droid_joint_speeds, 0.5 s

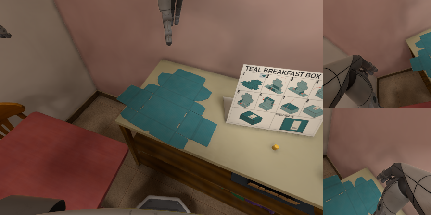R joints 105 41 -65 95 -105 93 -105, 586 23 456, 0 0 -100, 100 0 0, 104, tips 9 -10 133, 25 112 135, 7 113 135, -11 113 131. L joints 7 84 34 127 87 -96 35, 466 498 459, 0 0 -100, -100 0 0, 104, tips 9 10 133, 25 -112 135, 6 -113 135, -11 -113 131. Torso joints 771. Base. Head 4 52. Camera 130 8 662, 61 4 -79, 7 -100 0

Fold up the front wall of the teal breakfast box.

[-0.62, 0.20, 0.30, -0.09, 0.46, -0.36, 0.60, 0.15, 0.004, 0.021, 0.000, 0.000, -0.022, 0.001, 0.000, -0.022, 0.000, 0.000, -0.023, 0.000, 0.05, -0.16, -0.19, 0.18, 0.02, 0.25, -0.17, 0.15, 0.002, -0.021, 0.001, 0.000, 0.022, 0.001, 0.000, 0.022, 0.000, 0.000, 0.023, 0.000, 0.000, 0.000, 0.000, 0.000, 0.00, 0.00]
